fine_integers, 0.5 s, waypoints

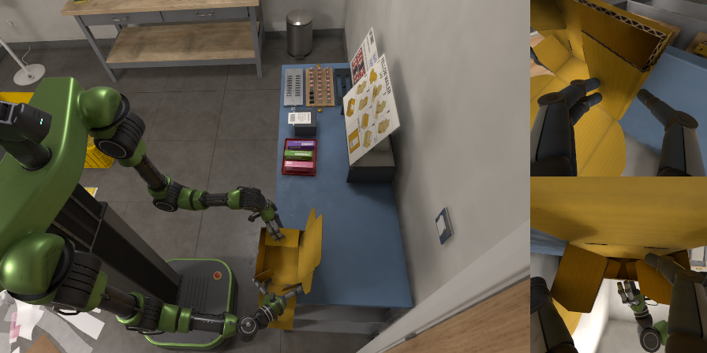R 545 -51 837, 15 88 -45, -98 9 -16, 126, tips 0 -104 127, 12 44 148, -12 103 129. L 545 135 876, 45 -45 -77, 1 86 -50, 50, tips 0 35 145, 12 -34 147, -12 -31 147. Base. Camera 620 -424 2155, -10 54 -83, 100 4 -9
54492,-5091,83671,-15103,14957,7495,12610,0,-10373,12651,1151,4403,14811,-1152,10318,12868,54523,13466,87555,-1551,25944,-7011,5000,0,3499,14539,1152,-3356,14675,-1151,-3065,14650,0,0,0

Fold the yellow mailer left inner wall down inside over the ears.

57480,-5341,83599,-15580,14574,7859,12610,0,-10354,12643,1152,4197,14585,-1151,10283,12791,56375,13127,87451,-2308,25736,-6778,4848,0,3386,14523,1152,-3101,14644,-1152,-3029,14658,18,5,-1
